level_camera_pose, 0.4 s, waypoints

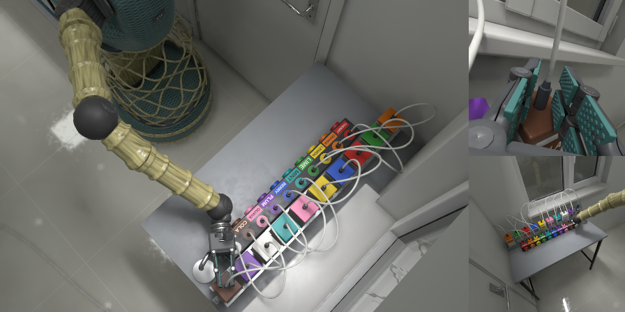R -61 1447 82, 10 -2 -99, -100 -1 -10, 25. Base. Camera 1630, -2 95 32, 100 2 0
R485862270510498401400499490025 B500500500

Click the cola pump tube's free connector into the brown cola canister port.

R485861271510498400400499490030 B499500500
